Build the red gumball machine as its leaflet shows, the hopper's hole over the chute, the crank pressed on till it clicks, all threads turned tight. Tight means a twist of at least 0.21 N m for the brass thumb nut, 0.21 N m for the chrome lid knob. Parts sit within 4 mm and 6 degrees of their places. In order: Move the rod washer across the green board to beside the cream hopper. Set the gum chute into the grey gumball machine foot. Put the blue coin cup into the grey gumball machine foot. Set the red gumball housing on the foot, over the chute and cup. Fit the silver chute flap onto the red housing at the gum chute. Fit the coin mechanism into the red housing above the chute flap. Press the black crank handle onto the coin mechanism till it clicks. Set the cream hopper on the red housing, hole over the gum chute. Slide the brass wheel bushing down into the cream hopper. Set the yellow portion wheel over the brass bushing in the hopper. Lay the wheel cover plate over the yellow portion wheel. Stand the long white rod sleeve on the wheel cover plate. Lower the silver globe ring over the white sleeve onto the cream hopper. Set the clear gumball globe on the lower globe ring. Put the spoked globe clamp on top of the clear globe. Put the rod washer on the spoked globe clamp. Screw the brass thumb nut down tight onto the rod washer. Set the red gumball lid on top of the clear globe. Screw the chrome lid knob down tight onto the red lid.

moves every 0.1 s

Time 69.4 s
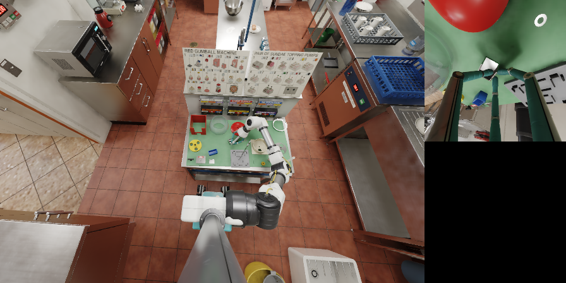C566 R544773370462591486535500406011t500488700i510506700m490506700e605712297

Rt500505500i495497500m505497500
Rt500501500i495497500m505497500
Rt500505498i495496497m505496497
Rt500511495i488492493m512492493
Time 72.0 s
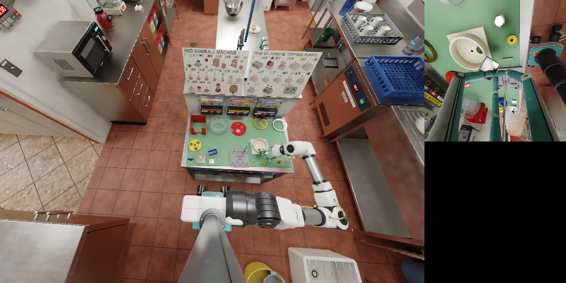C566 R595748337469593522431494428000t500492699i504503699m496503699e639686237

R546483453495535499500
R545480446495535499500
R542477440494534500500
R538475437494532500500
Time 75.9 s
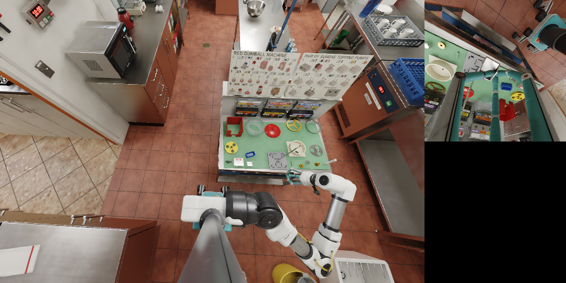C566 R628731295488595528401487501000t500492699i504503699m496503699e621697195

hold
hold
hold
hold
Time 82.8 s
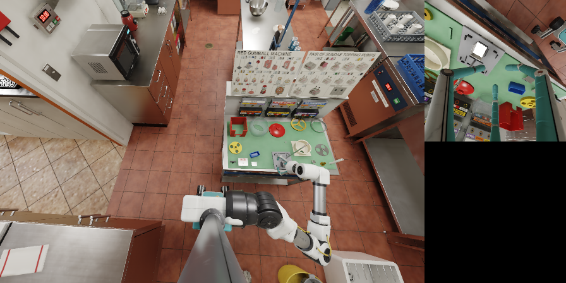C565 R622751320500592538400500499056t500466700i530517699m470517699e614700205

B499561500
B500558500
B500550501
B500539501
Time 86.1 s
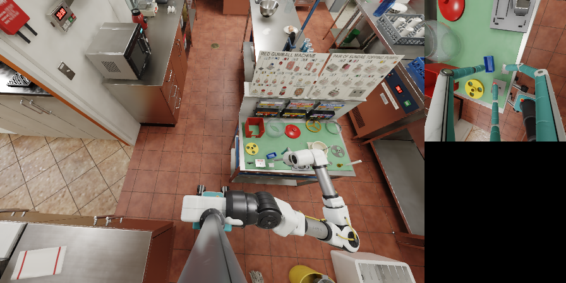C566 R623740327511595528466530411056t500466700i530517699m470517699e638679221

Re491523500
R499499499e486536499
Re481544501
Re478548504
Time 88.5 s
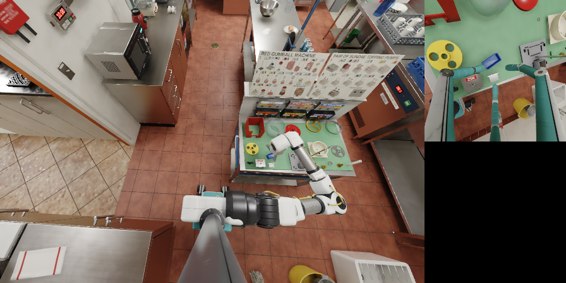C566 R615745337532594512572484433056t500466700i530517699m470517699e641683253

R496514507483457493500
R497515505484456494500
R498516505484456495500
R499519504484456496500
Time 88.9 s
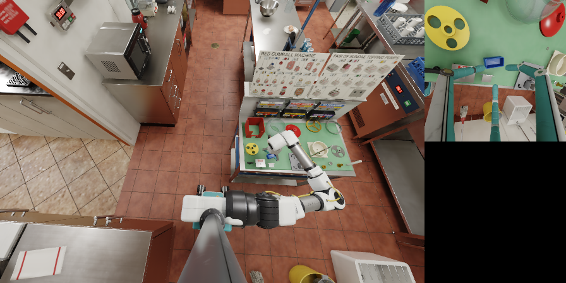C566 R615750339533594510593470478056t500466700i530517699m470517699e640683258

R499524503485457497500
R499532502487461497500
R499537501489468498500e497508497
R499529501493479499500
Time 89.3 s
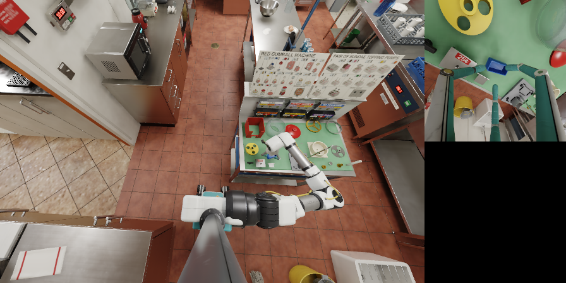C566 R615761340531594509592467523056t500466700i530517699m470517699e640684259

R499517500
hold
R498500499
hold
hold
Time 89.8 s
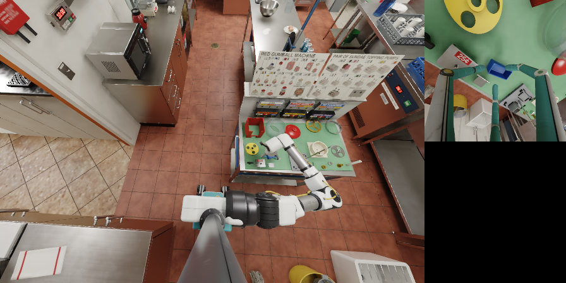C566 R615764340531595509590468529056t500466700i530517699m470517699e639686258

hold
R499508500
R499518501500501500500
R499524501
R499522501
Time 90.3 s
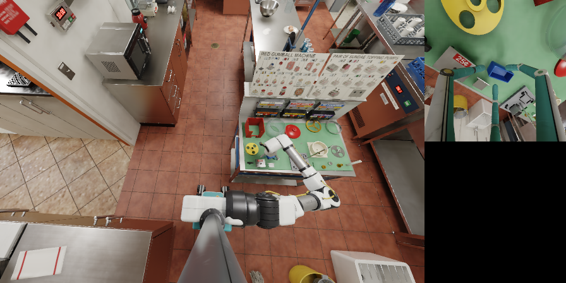C566 R615768341531595509590468528056t500466700i530517699m470517699e638688258

R499515499
R499507498501500499500
R499502499
Rt500503500i498499500m502499500
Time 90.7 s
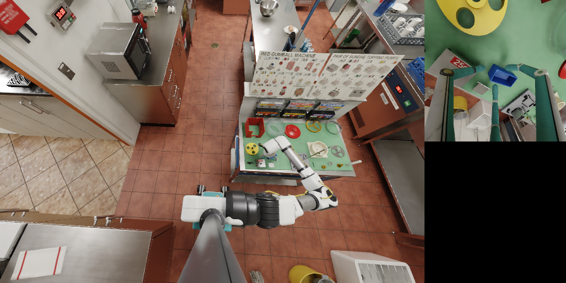C566 R615772341531594510590467528056t500466700i530517699m470517699e638690258

Rt500505500i496498500m504498500
Rt500505500
Rt500505500i496498500m504498500
Rt500505500i496498500m504498500
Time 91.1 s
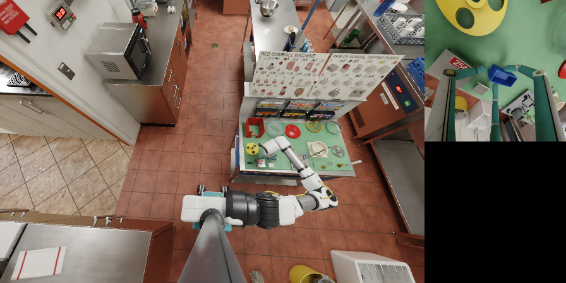C566 R615773341532594510590467528046t500472700i526515699m474515699e638690258

Rt500505500i496498500m504498500
Rt500505500i496498500m504498500
Rt500505500i496497500m499500500
Rt500505500i501500500m499500500
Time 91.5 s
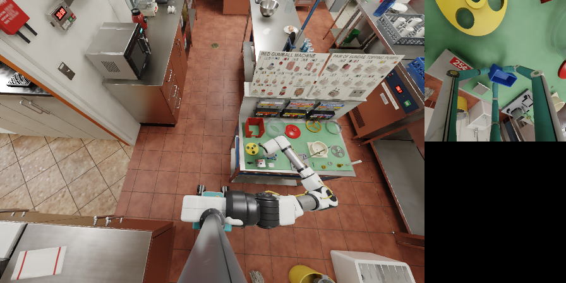C566 R615773341532594510590467527037t500479700i523513700m476514700e638690258

Rt500505500
Rt500505500i501501500m501500500
Rt500505500
Rt500505500
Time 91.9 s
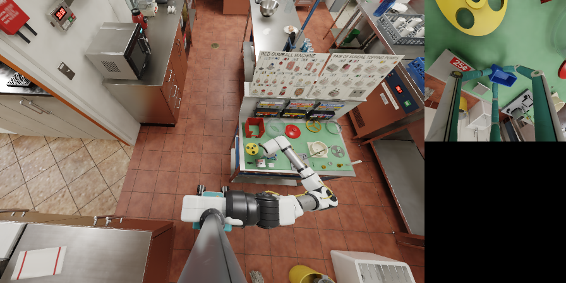C566 R615773341532594510590467527035t500485700i524514700m475514700e638690258

Rt500505500
Rt500505500
Rt500505500
Rt500506500
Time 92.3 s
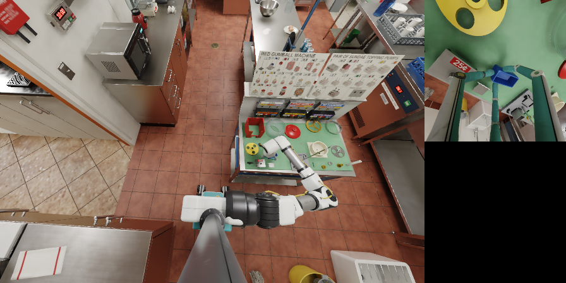C566 R615773341532594510590467527030t500491700i524514700m476514700e638690258

Rt500506500
Rt500504499i495497499m505497499
Rt500508497i487492497m513493497
Rt500512494i481489494m519489494
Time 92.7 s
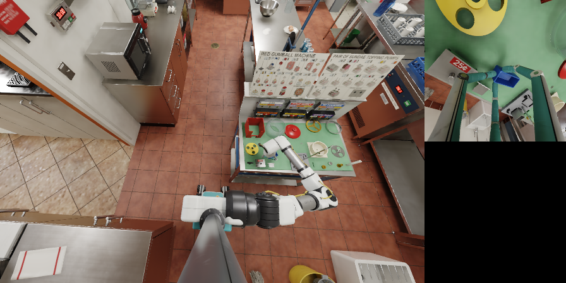C566 R615773341532594510590467527024t500497699i522512700m477512699e638690258

Rt500512494i481490494m519490494
Rt500511495
hold
hold
R500486500
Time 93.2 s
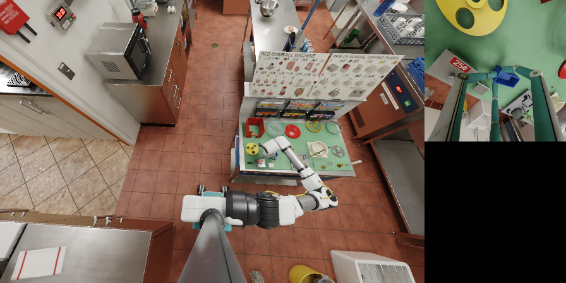C566 R615772341532594510590467527021t500499698i522511699m478512699e638690258

R502473501499499501500
R512463507498496503500
R525460512497495504500
R543464513497500504500
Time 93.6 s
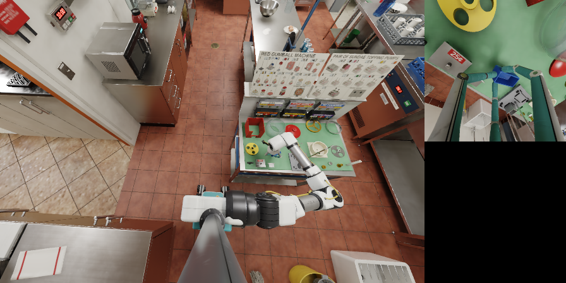C566 R618763343529595509590470531021t500499698i522512699m478512699e640684258

R558470511497507503500
R567477506497514502500t500509497i481492494m519491494
R572483502497517501500e505485497
R573490496495518500500e502494500
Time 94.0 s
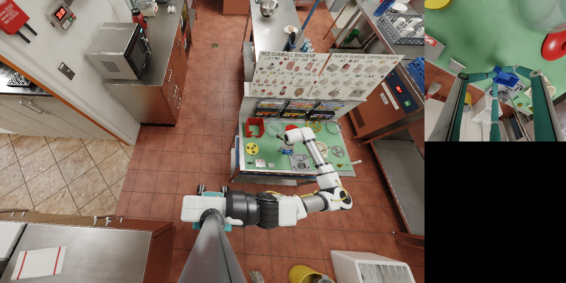C566 R641755345526596501595474519021t500498698i522512699m478512699e643676258

R572497493493517499500
R565505490492515499500
R554512490492512498500
R538521491494508498500
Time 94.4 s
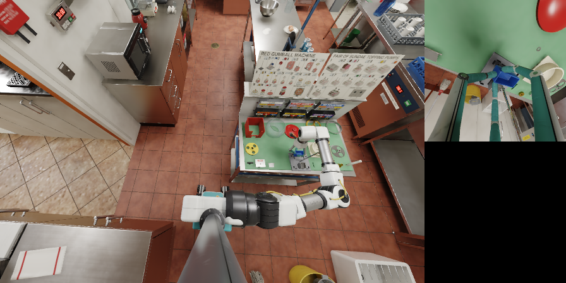C566 R662757342526596488597475506021t500498698i522512699m478512699e642677260

R524526494496505498500
R512521496
R504511497499501499500
R500503498
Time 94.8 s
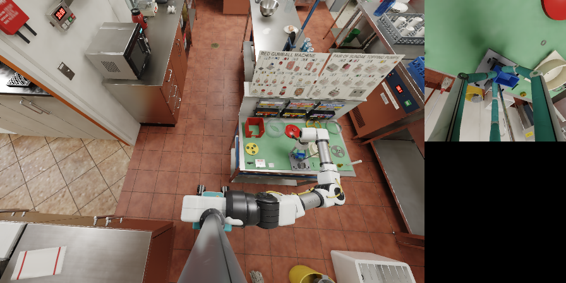C566 R667764340526595485596474503021t500498698i522512699m478512699e640681262

hold
hold
hold
R499500499
R500503499500500499500
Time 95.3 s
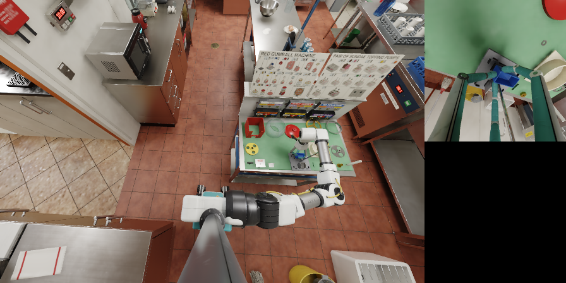C566 R667764340527595485596474504021t500498698i522512699m478512699e640681262

R500505499
R500505499501500499500
R500504500502500499500
R501503500504500498500
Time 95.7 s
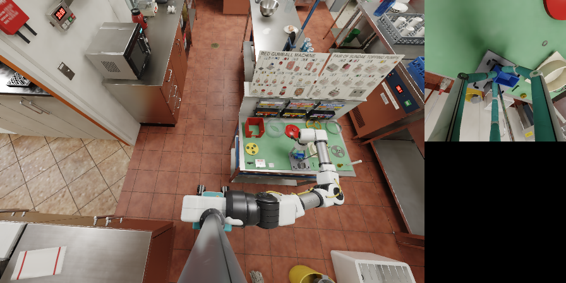C566 R667766340528595486596473503021t500498698i522512699m478512699e640682262

R500503498507500496500t500508497i480491494m520491494
R499504496510500494500
R496504494511500493500
R495504494511500494500
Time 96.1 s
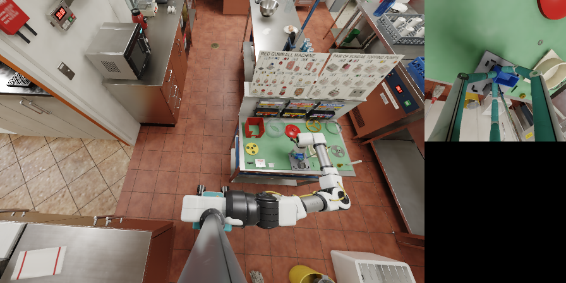C566 R668768340534594495594466500021t500498698i521511699m478512699e642678258

R495503495
hold
hold
hold
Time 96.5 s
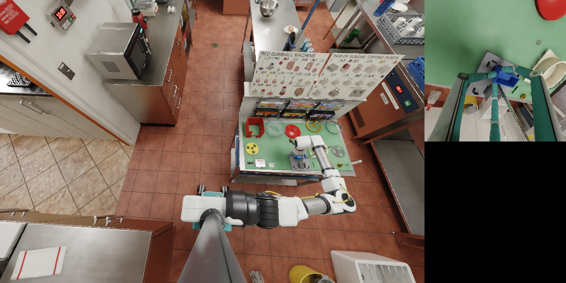C566 R667769340536593500593464499021t500498698i521512699m478512699e643675254

hold
Rt500506498i485494495m515494495
Rt500502500i495498499m505498499
Rt500499500i501500500m499500500
Ri501501500m499501500
Rt500498500i501501500m499501500
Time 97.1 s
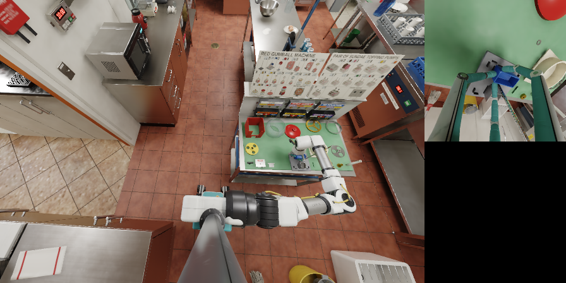C566 R667769340535594500593465499026t500496699i523513700m475513700e643675254

Rt500498500i501501500m499501500
Rt500492500i504503500m496503500
Rt500481500i509505500m491506500
Rt500476501i511506500m490507500
Ri506504500m494504500
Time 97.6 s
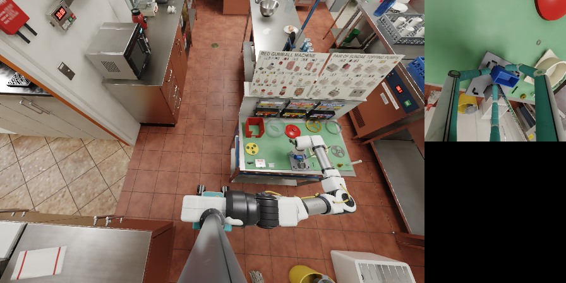C566 R667769340535593500593465499046t500481699i530517700m469517700e643675254

Rt500492500i501501500m499501500
Ri498499500m502499500
Ri497498500m503498500
Ri496498500m504498500
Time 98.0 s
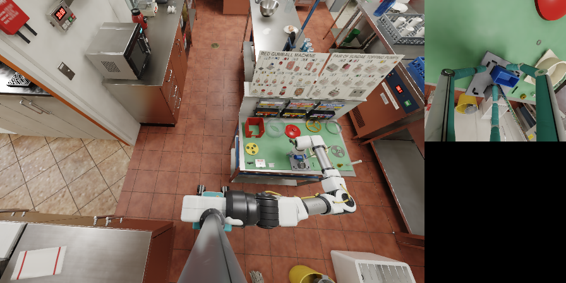C566 R667769340535594500593465499057t500469699i531518700m467518700e643675254

Ri496498500m504498500
Ri496498500m504498500
R498495499i498499500m503498500
R493480499
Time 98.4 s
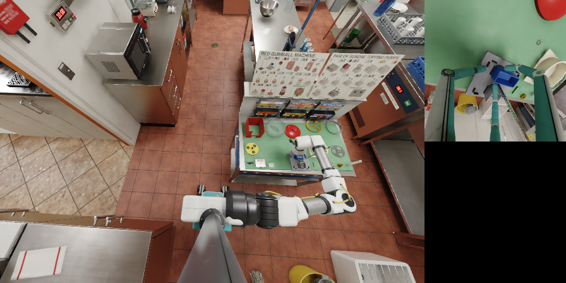C566 R667768340535594500593465499051t500469699i528516700m472516700e643675254

R486463500
R478453505501500500500m501500500
R470452511502500502500e501494503
R460456521504500503500
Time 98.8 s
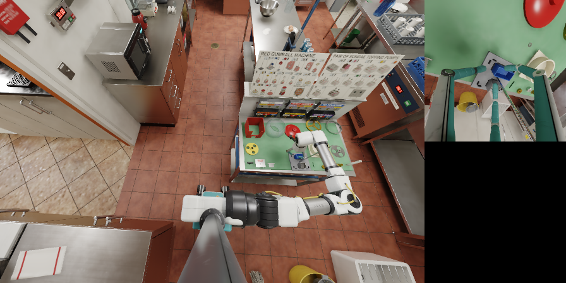C566 R660755342535594501594465498050t500469699i528516700m473516700e644669254

R450459531505501505500t500502500i497498500m503498500
R442464538505501505500t500508500i495497500m505497500
R437469543t500505500i495497500
R435476546t500505500i495497500m505497500
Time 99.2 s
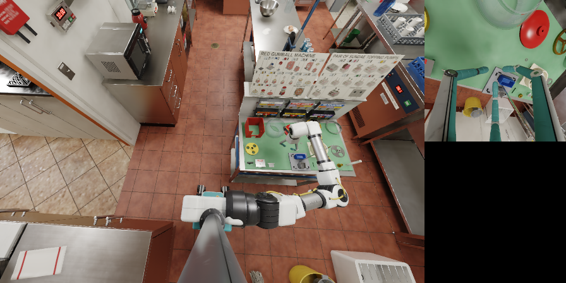C566 R645745353530595505595470496039t500475699i523513700m477513700e641678262

R433481548t500500501i499500500m501499500
R432485549t500510497i488493496m512493496e473516565
R431489549499500499500t500502500i498499500m502499500e475498566
R431491548499500498500t500508498i490494497m509495497e474485568
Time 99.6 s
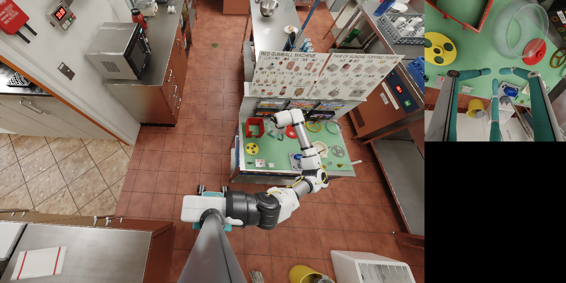C566 R620740370530595505595470496025t500480699i516509698m484509698e632686282

R431493548498500497500t500497502i504502502m496502502e471478568
R432494548498500497500e466473568
R433495548498500497500t500496501e460472567
R433495548498500497500e453476564
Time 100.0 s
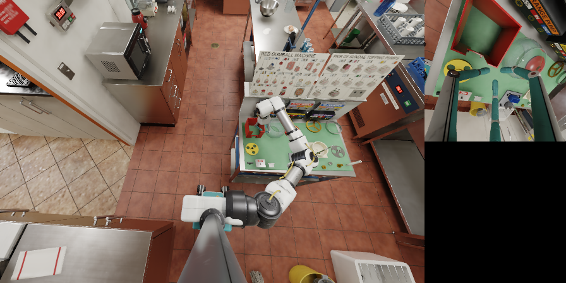C566 R599739386533594502594467497029t500479699i518510700m482510699e622678305

R434496547498499497500e447477561
R440498542498499497500e447483551
R450503535
R463513525
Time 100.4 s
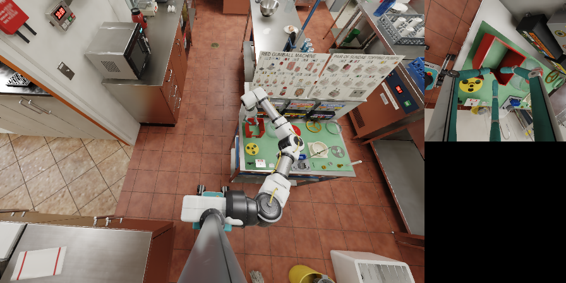C566 R581739399536593499593464498030t500479699i518510700m482510700e605672323

R474522517500500499500
R485520509
hold
R496504501
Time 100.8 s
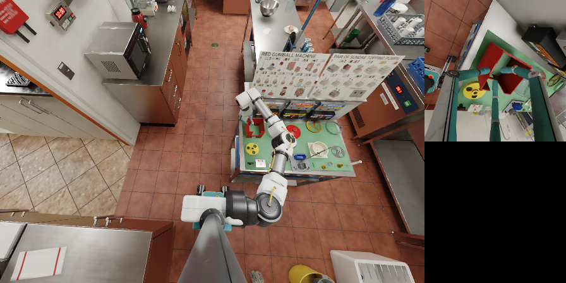C566 R577745403537593499593463498030t500479699i518510700m482510700e597674327

hold
R499499499
hold
R500502498
R501509497500499500500
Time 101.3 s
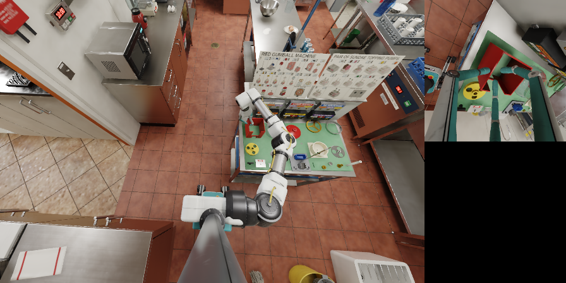C566 R577746403537593499593463498030t500479699i518510700m482510700e597674327

R502520496
R501532497
R501537498
R499534498
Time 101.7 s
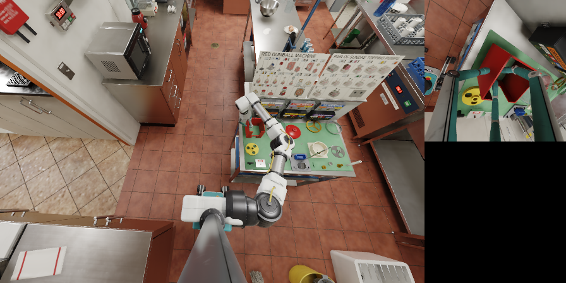C566 R577756402537593499593463499030t500479699i518510700m482510700e597678326

R499523498
R499512499
hold
R498500499
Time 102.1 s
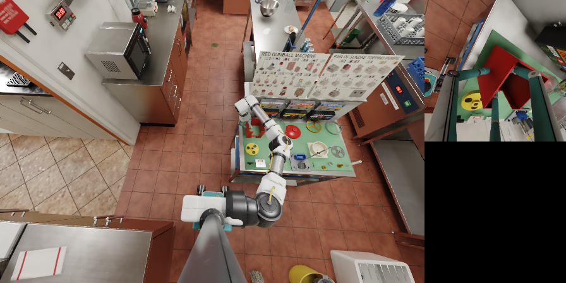C566 R577761402537593499593463499030t500479699i518510700m482510700e596681326

Rt500504500i495498500m504498500
hold
Rt500504500i495497500m505498500
Rt500504500i496497500m504498500
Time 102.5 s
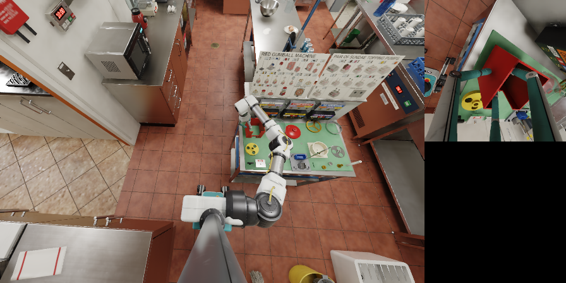C566 R577761402537593499593463499019t500483699i513508700m486508700e596681326

Rt500504500i496497500m504497500
Rt500504500i495497500m504497500
Rt500504500i495497500m504497500
Rt500499500i495497500m504498500
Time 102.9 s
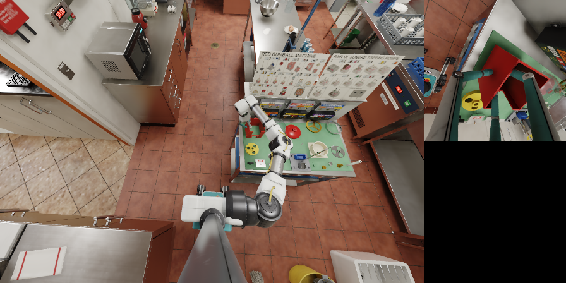C566 R577761402537593499593463499009t500487700i508505700m491505700e596681326

Rt500499500i495497500m505498500
Ri495497500m505498500
Rm505497500
Rt500514495i482490491m517490492
Rt500529487i465480478m534481479
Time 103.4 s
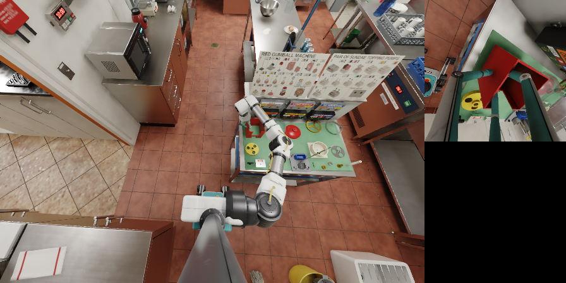C566 R577761402537593499593463499001t500488699i504501700m496501699e596681326

Rt500539480i453473465m546474466
hold
hold
Rm545475468
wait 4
R499497498
hold
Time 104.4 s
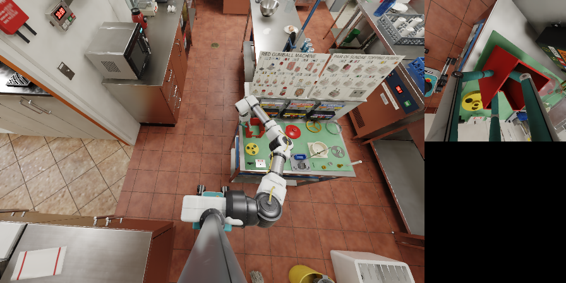C566 R577761402536593499593464499000t500490697i503501699m497501699e596681325

hold
hold
R499484499
R498470499
R497451500501501499500
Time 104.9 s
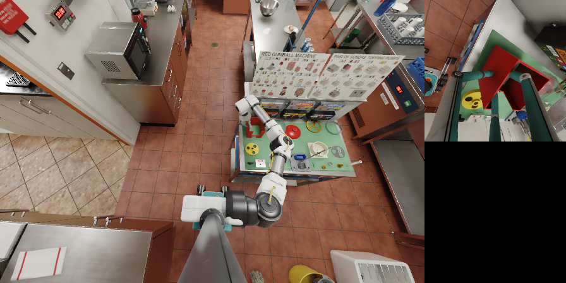C566 R577760402536593499593464499000t500490697i503501699m497501699e597679325

R496438500500502499500
R495430501500503499500
R494426502500503499500e499463510
R493426502500504498500e498453510
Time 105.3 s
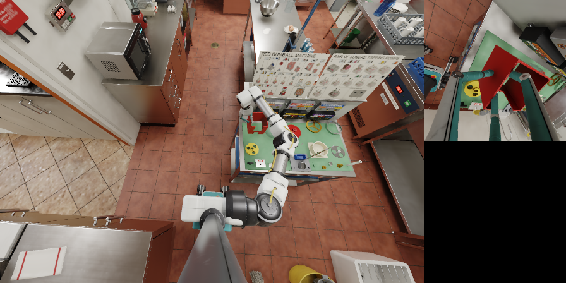C566 R576738402535594499594465496000t500490697i503501699m497501699e598670327

R494425502500504498500e496443511
R495425501500504498500e496435509
R495425500500505499500
R497425499499505499500e491436503
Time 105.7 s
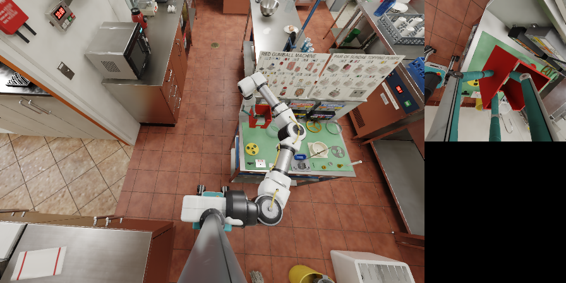C566 R575715403536593497593464492000t500490697i503501699m497501699e598651330

R498425498499505499500e489433499
R500425496500505499500e489432496
R502425494500506499500e488436492
R506426490500506499500e490440488
